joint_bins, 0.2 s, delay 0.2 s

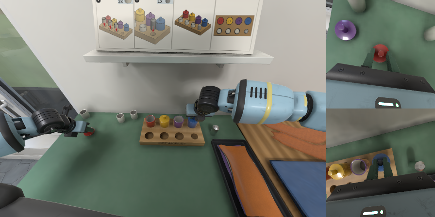R joints 123 26 -106 97 68 -66 72, 601 -91 98, 46 5 -89, 11 -99 0, 15. L joints 85 83 -77 113 -121 54 -134, 490 465 28, 46 5 -88, 12 -99 0, 33. Torso joints 413. Base. Head 8 42. Camera 193 12 506, 74 10 -67, 14 -99 0

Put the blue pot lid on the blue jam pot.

128 128 128 128 128 128 128 26 128 128 128 128 128 128 128 67 128 128 128 128 128 128
